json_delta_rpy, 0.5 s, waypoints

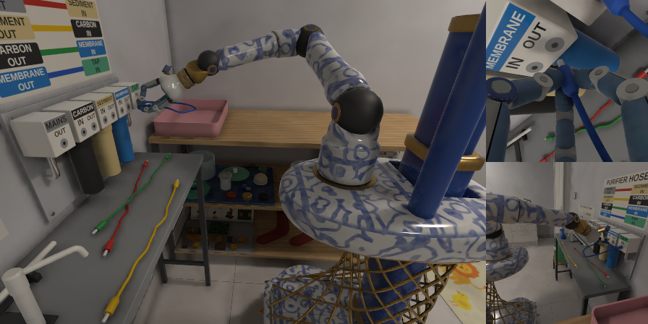R 662 -180 1008, 84 15 -51, -49 -18 -85, 9, tips 0 -13 146, 13 8 146, -9 2 146. Base. Camera 297 602 1226, 5 -89 -46, -100 -6 1

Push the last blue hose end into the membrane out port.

{"arm": {"position": {"x": 13.3, "y": -0.8, "z": 0.2}, "rotation": {"roll": -0.1, "pitch": 0.5, "yaw": -1.5}, "grip": 0.00, "thumb": {"thumb_x": 0.0, "thumb_y": 13.0, "thumb_z": -7.0}, "index": {"index_x": -19.0, "index_y": -13.0, "index_z": -12.0}, "middle": {"middle_x": 21.0, "middle_y": -8.0, "middle_z": -14.0}}}
